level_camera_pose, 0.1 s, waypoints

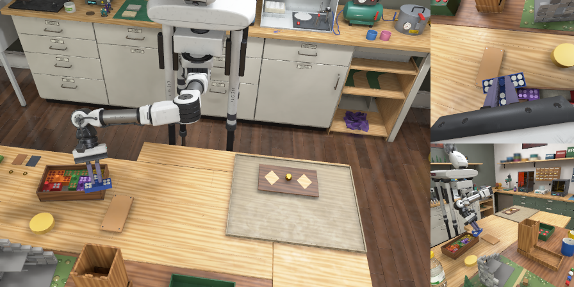R -392 1017 881, 18 83 -53, -96 2 -29, 13. Base. Camera 1137, 2 68 73, 100 -3 0
R402754470518583447404502471013 B500500500

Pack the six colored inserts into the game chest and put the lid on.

R394754471514582445403501477000
